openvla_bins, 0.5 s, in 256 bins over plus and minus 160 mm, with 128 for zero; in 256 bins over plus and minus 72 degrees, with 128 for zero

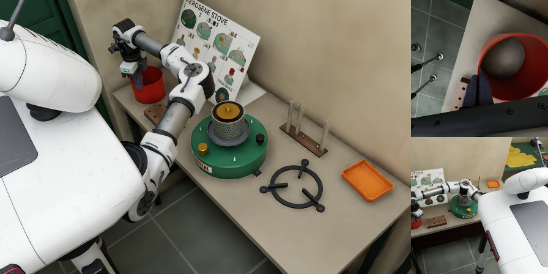R -242 -190 1405, 8 68 73, 30 -71 64, 3. Base. Camera 1773, -8 -68 -73

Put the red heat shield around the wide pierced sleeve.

158 121 69 129 128 128 0 128 128 128
